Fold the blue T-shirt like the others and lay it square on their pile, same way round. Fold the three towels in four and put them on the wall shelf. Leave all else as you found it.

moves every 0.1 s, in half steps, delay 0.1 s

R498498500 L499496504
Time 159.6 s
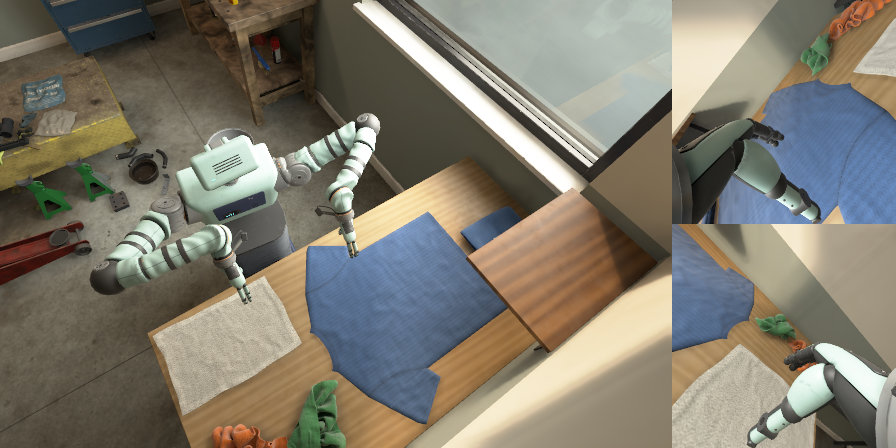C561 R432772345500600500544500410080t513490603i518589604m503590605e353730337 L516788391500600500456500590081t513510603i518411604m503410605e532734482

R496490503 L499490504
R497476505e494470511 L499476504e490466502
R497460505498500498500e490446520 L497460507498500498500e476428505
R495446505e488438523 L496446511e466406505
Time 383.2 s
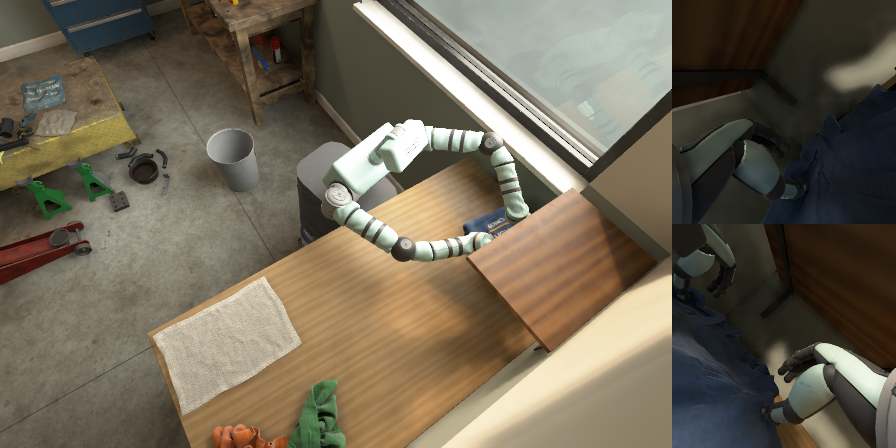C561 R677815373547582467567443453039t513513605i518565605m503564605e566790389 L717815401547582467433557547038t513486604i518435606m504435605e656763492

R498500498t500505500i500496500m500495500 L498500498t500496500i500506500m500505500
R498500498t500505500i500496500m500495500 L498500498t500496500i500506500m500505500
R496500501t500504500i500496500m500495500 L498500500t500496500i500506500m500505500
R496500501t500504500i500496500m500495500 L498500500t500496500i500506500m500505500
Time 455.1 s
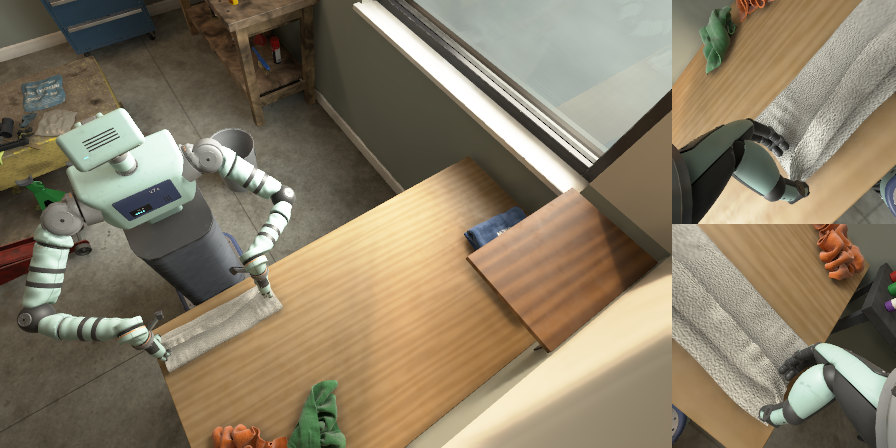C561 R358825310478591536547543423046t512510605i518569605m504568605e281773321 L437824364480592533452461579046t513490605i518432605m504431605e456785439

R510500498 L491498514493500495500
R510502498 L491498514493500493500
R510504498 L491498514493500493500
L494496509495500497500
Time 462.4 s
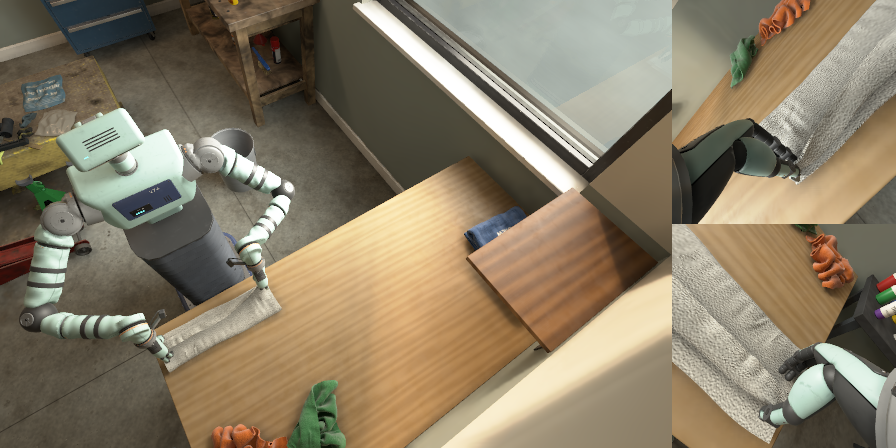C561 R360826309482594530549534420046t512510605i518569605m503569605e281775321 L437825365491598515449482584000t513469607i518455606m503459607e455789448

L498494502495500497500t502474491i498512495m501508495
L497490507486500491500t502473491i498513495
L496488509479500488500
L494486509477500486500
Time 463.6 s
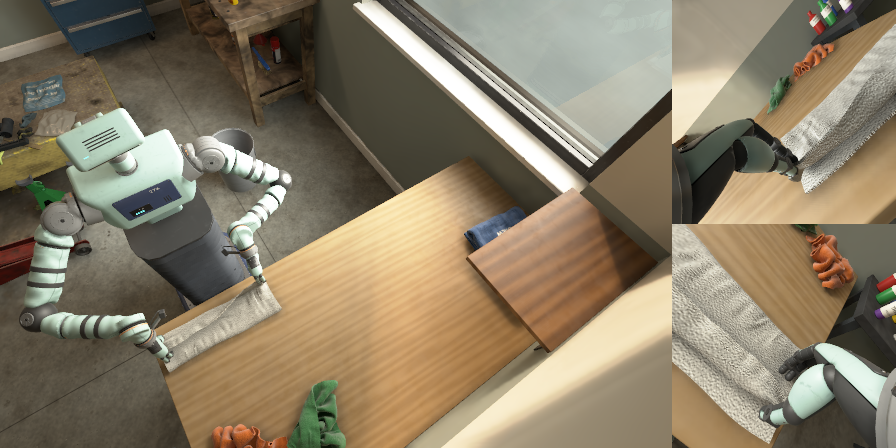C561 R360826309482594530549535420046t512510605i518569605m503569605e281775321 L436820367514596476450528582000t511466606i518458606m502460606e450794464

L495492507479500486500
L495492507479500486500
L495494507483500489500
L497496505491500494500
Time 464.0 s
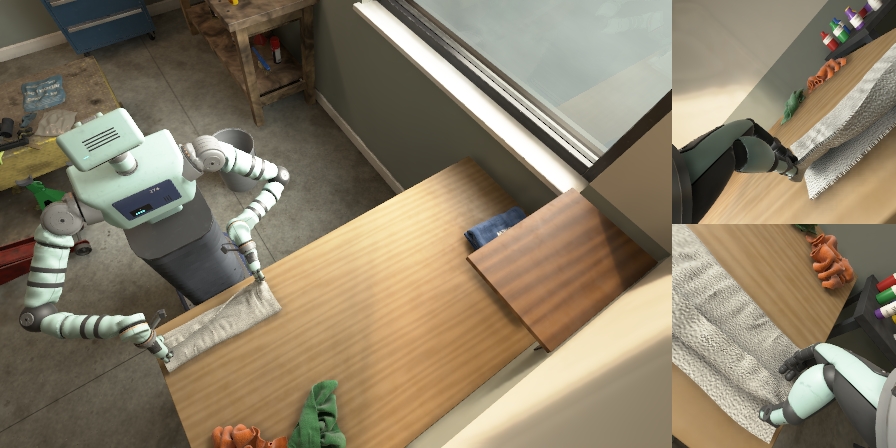C561 R360826309482594530549534420046t512510605i518569605m503569605e281775321 L435819368524589461454546576000t511466606i518458606m502460606e447795471

hold
hold
hold
hold
hold
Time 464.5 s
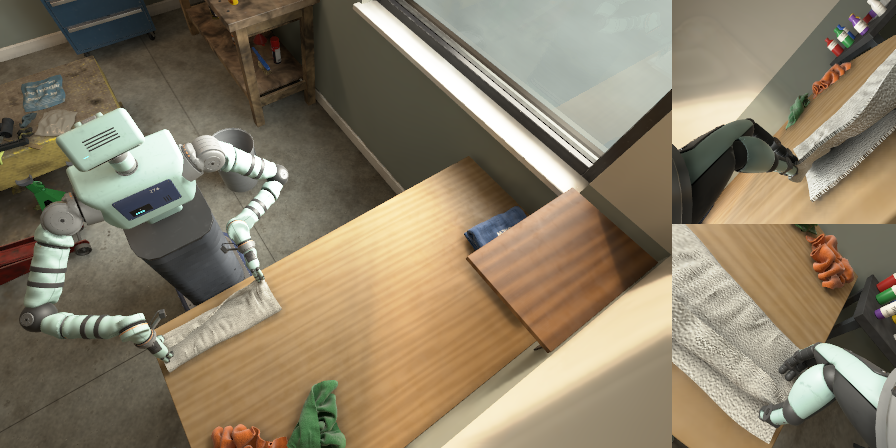C561 R360826309482594530549534420046t512510605i518569605m503569605e281775321 L435818369526587457455550574000t511466606i518458606m502461606e446796472

hold
R513492512498500498500
R525486523
R530484526498500498500
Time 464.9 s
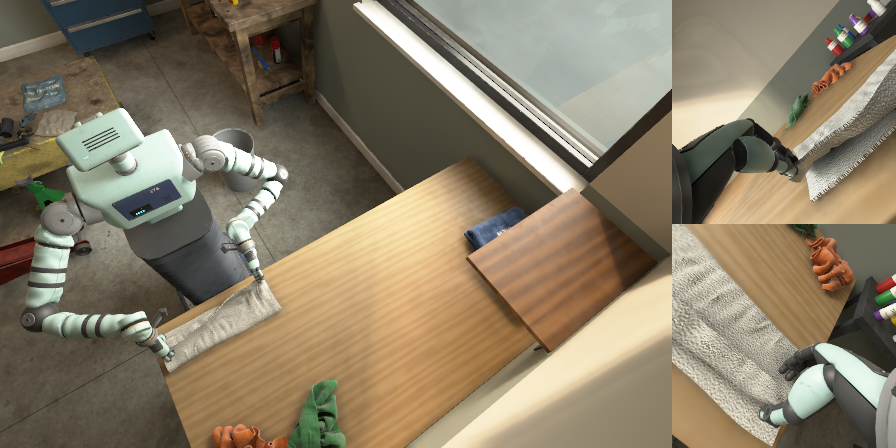C561 R362825310483594529549533420046t512510605i518569605m503569605e282775321 L435818369526587457455550574000t511466606i518458606m502461606e446796472

R532482526498500498500
R534484528498500498500
R535488530498500498500e537510502
R537494529
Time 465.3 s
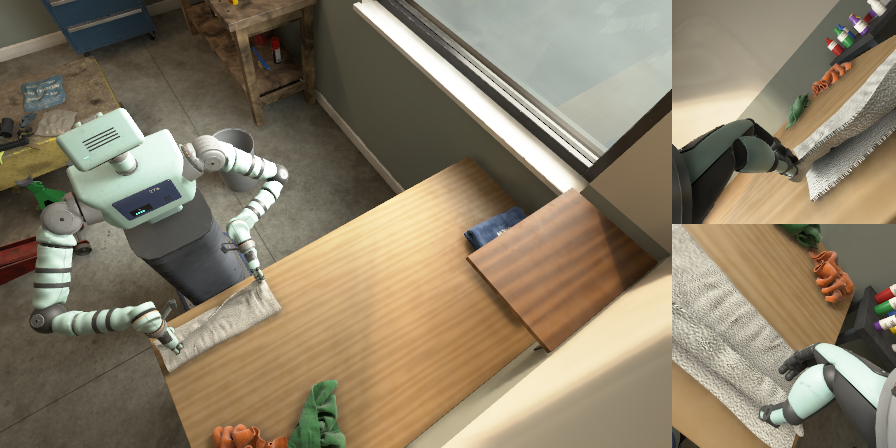C561 R370822316484595527549532419046t512510605i518569605m503569605e289775320 L435818369526587457455550574000t511466606i518458606m502461606e446796472

R541498528
R543498530
R541500532
R541498532
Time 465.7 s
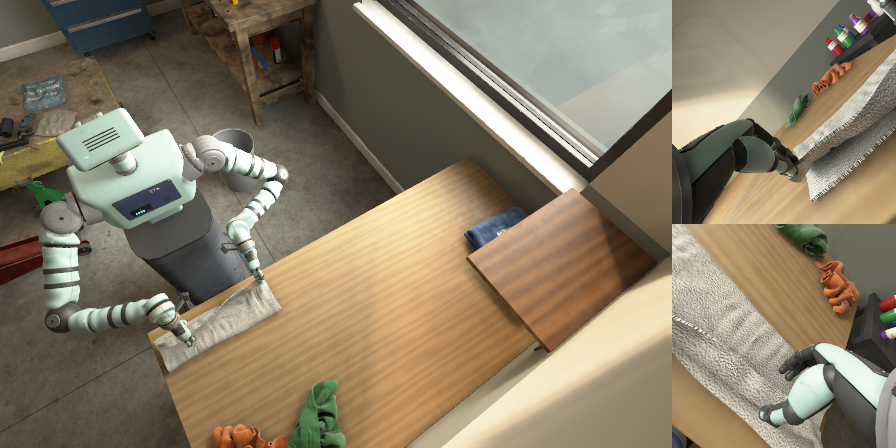C561 R379822322484595527549531419046t512510605i518569605m503569605e298777321 L435818369526587457455550574000t511466606i518458606m502461606e446796472

R539500529
R531502522
R518506517
R509510512 L498496500
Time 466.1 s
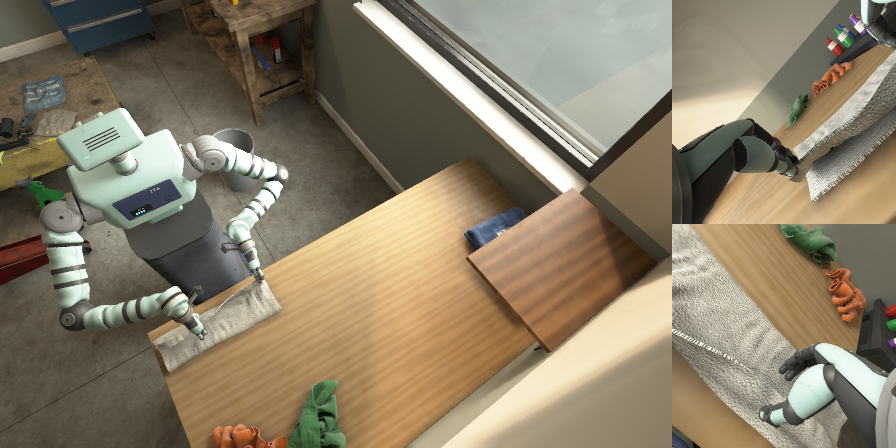C561 R387823328484595527549531419046t512510605i518569605m503569605e308778323 L435818369526587457455550574000t511466606i518458606m502461606e446796472

R502512510
R496508511500500498500
R492502512498500498500
R489500515
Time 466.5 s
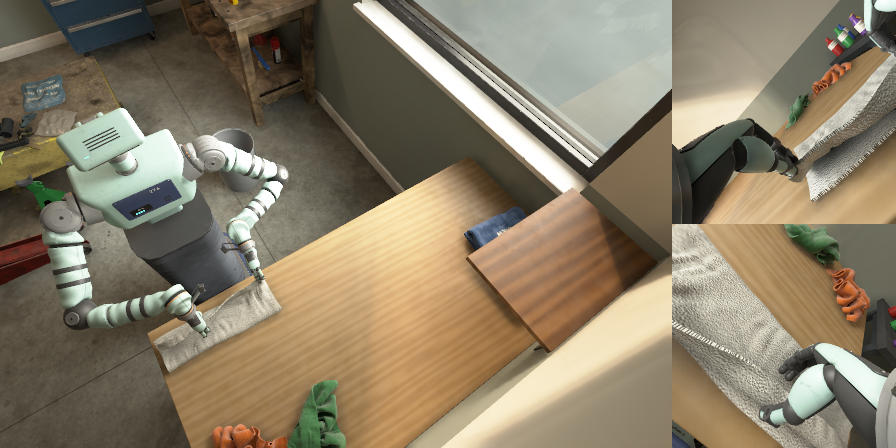C561 R388826330484595526549531419046t512510605i518569605m503569605e309780324 L435818369526587457455550574000t511466606i518458606m502461606e446796472

R487498517498500498500
R487498517
R485498517498500498500
R485496517
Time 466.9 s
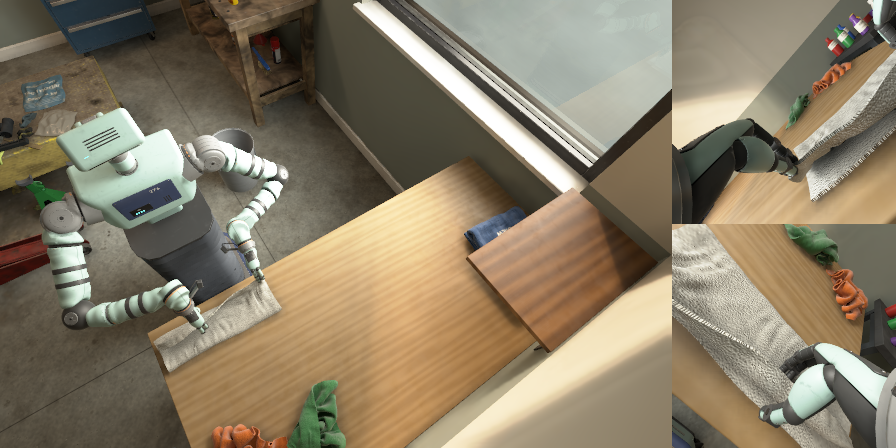C561 R385826333485596525550529418046t512510605i518569605m503569605e307780324 L435818369526587457455550574000t511466606i518458606m502461606e446796472

R489496515498500498500
R491498508
hold
R498498502
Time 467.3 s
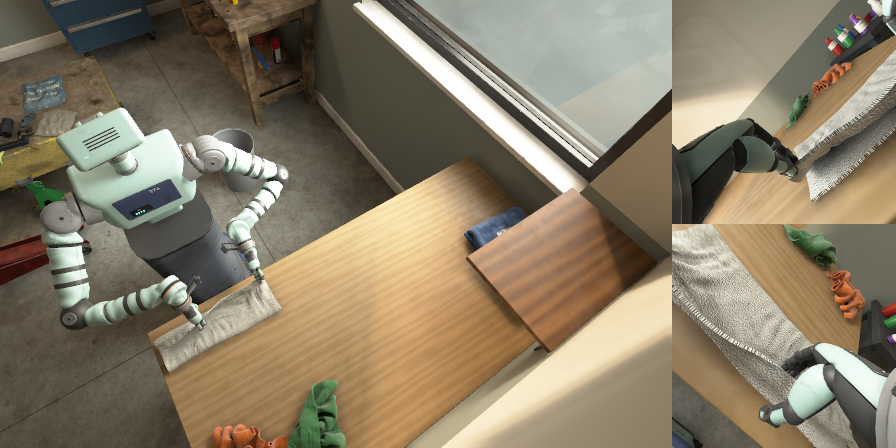C561 R383826336486596523550527418046t512510605i518569605m503569605e305781324 L435818369526587457455550574000t511466606i518458606m502461606e446796472

hold
hold
hold
hold
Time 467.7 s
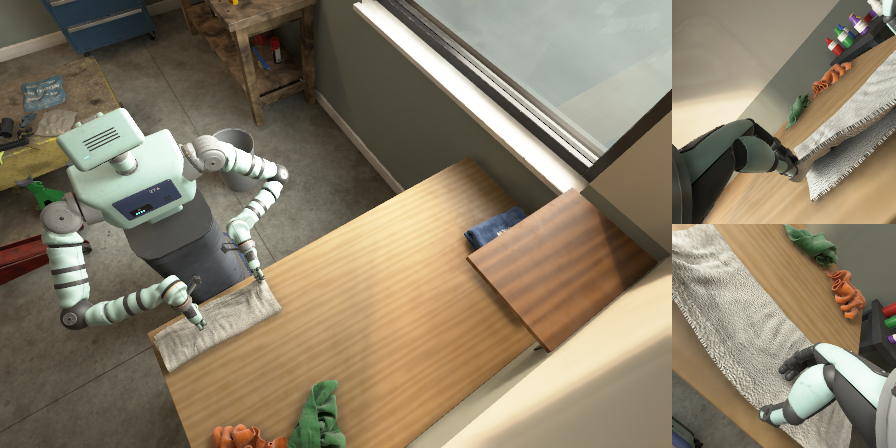C561 R384826336486596523550527418046t512510605i518569605m503569605e306781324 L435818369526587457455550574000t511466606i518458606m502461606e446796472

R487496495
R477496488
R473496487498500498500
R473498487
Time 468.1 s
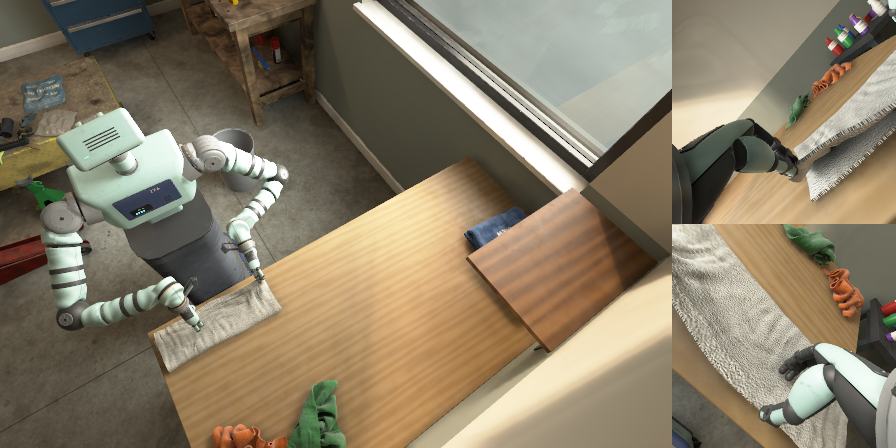C561 R381826334486596523550527418046t512510605i518569605m503569605e303781324 L435818369526587457455550574000t511466606i518458606m502461606e446796472

R473498487
R473496487498500498500
R473496487
R473498489
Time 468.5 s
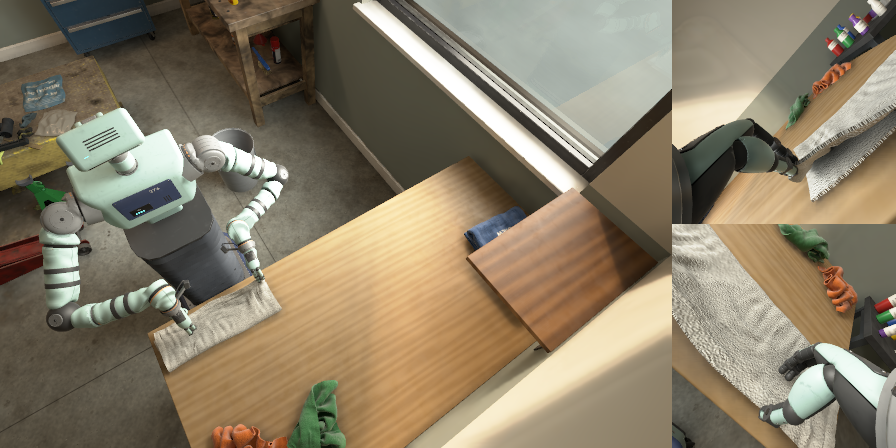C561 R375826331487597521550525417046t512510605i518569605m503569605e296780323 L435818369526587457455550574000t511466606i518458606m502461606e446796472

R475498487
R474496485498500498500
R474496485
R474498485500500500500
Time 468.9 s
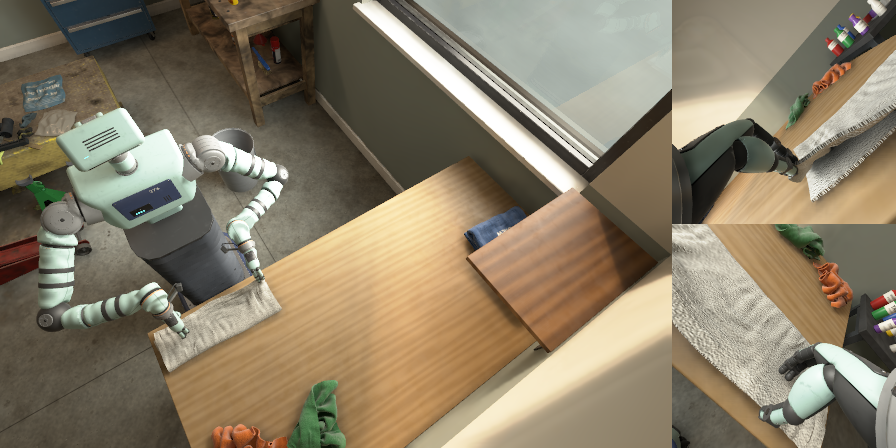C561 R369826328488597521551524417046t512510605i518569605m503569605e290779323 L435818369526587457455550574000t511466606i518458606m502461606e446796472

R476498484
R476498484
R474496485
R476496484
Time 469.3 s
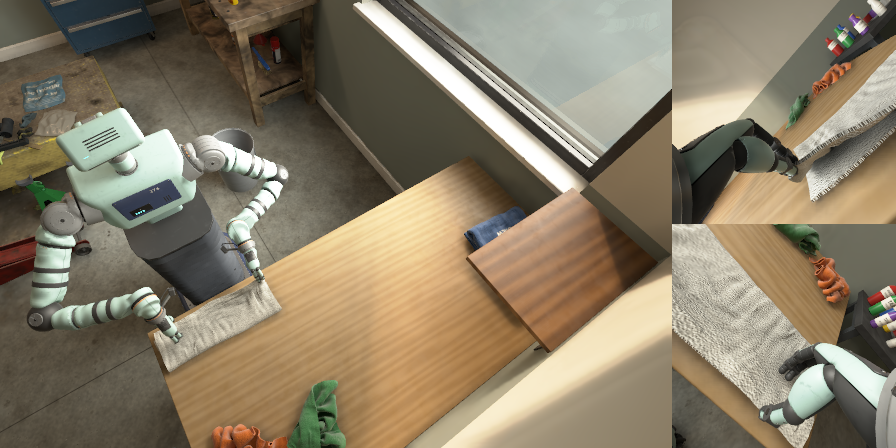C561 R364826324488597521551524417046t512510605i518569605m503569605e284778323 L435818369526587457455550574000t511466606i518458606m502461606e446796472

R476498484
R475498487
R474498485
R476496484
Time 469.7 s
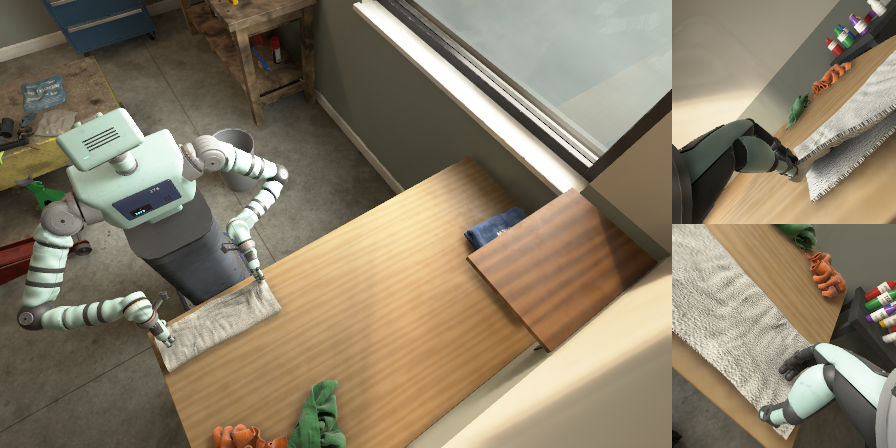C561 R359826321488597521551524417046t512510605i518569605m503569605e278776323 L435818368526587457455550574000t511466606i518458606m502461606e446796472

R476496484
R477498486
R486498493
hold
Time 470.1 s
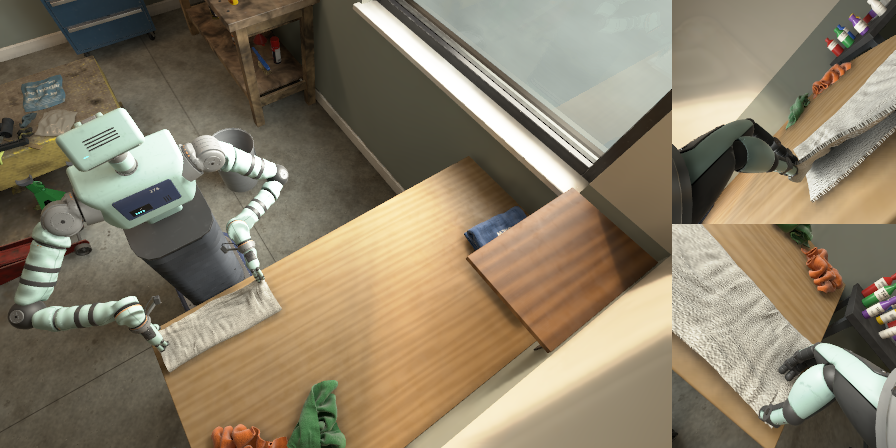C561 R354826317488597521551524417046t512510605i518569605m503569605e273774323 L435818368526587457455550574000t511466606i518458606m502461606e446796472

hold
hold
R498486500496500499500 L498504502496500499500e502498500
R496474501493500495500 L498512502493500495500
R494468501491500494500 L498516502491500494500
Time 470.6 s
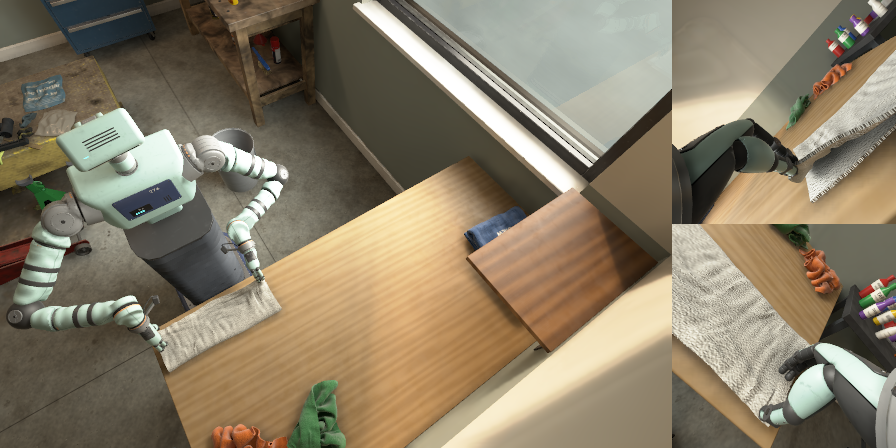C561 R354824317488598519551522417046t512510605i518569605m503569605e272773323 L435819368527586456455552573000t511466606i518458606m502461606e446796472

R494468501491500494500 L496516503491500494500
R494472499491500494500 L497514505493500495500
R491474496491500494500 L496512503493500495500
R488474490491500494500 L496510501495500497500
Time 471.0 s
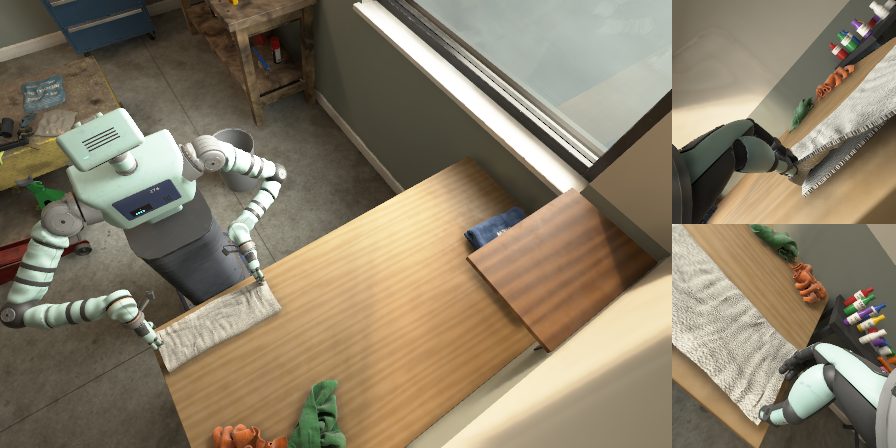C561 R353818316493599512552514415046t512510605i518569605m503569605e269771323 L435823369530581451457558569000t511466606i518458606m502461606e444797474

R485476487489500494500 L498508500496500499500
R483476485489500494500 L498506502495500497500
R483476485488500492500 L498506502
R481478486488500492500 L498506502498500498500
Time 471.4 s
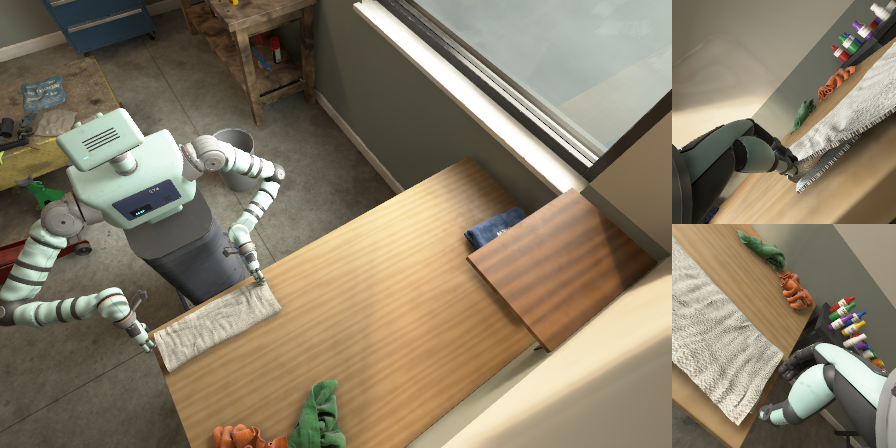C561 R350813313498600503552504415046t512510605i518569605m503569605e264768324 L435825369532579448459561568000t511466606i518458606m502461606e442799475

R481478486488500492500 L498506500496500499500
R483478485489500494500 L500508500495500497500
R485478487489500494500 L500508502
R490486492 L498504502498500498500
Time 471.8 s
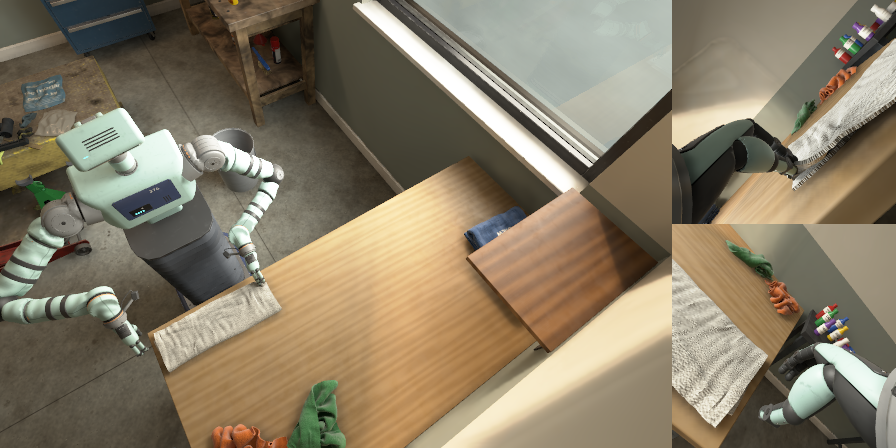C561 R346809309503600495552494415046t512510605i518569605m503569605e258764326 L435827368534577446460564566000t511466606i518458605m502460606e441799476

hold
hold
R500496502
hold
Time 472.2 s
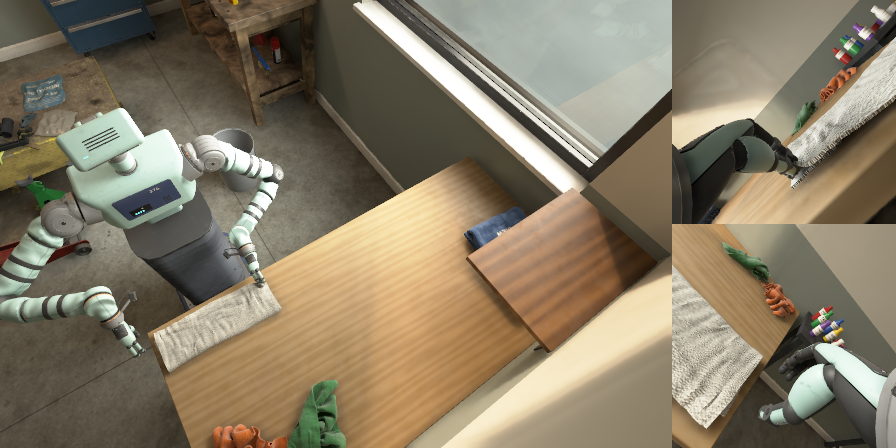C561 R345808308504600493552492415046t512510605i518569605m503569605e256763327 L435828368534577445460564565000t511466606i518458606m502460606e441800476

R498494500500500498500 L500496502t503477492i498511496m502506497
R491490494497500496500 L499494504500500502500t502490497i499501499m501497499
R483488489495500497500 L499494504502500502500t502510500i500486501m500486501
R479486488493500497500 L497492505502500502500t502520499i500478500m500478500
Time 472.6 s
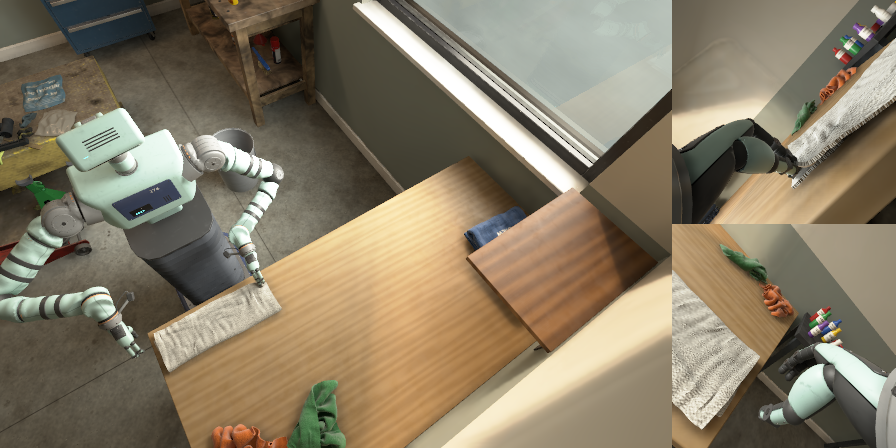C561 R344807307506599492552490415046t512510605i518569605m503569605e255762327 L434827369533577446460564566000t511465606i518457606m503458606e441800476

R479486488495500497500 L497490505t502524498i500478499m500480499
R481486488495500497500 L497492505502500502500i499482497m501480498
R481486488495500497500 L497492505t500508499i499488496m501486497
R479486486495500497500 L497490507502500502500t500502500m501490498
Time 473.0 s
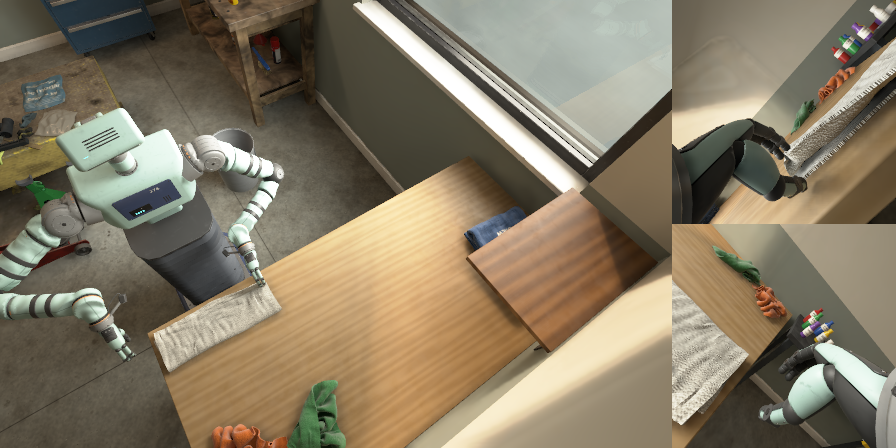C561 R340804304508599488552485416046t512510605i518569605m503569605e250758329 L434826369532578447459562567041t513487604i518432605m503434605e441799476

R476484484493500497500 L495490507503500504500
R472484481493500497500 L495488507507500505500t500499500i500501500m501497500e509492496
R467484478493500495500 L493486507509500504500i500504501m501500501e511492494
R465484477493500495500 L493486507509500504500i499506502m500501501
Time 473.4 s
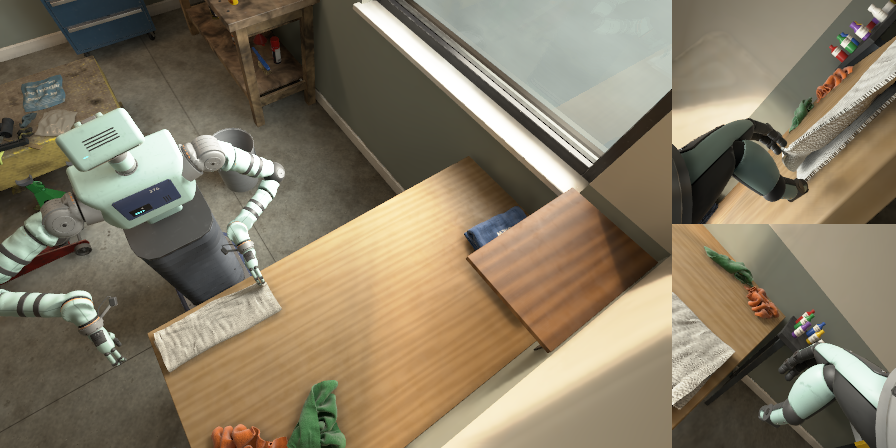C561 R335802300510598484551481416046t512510605i518569605m503569605e244752333 L433824371531581450458559569048t513488604i518426602m504428603e442798477

R465484479495500497500 L493486507509500506500i499506502m500502502
R467484478495500497500 L494484509509500506500i499506501m500503501
R465484477493500495500 L493480506509502506500i500505501m500503501
R456484474493500495500 L493472497511506506500i500504501m500503501
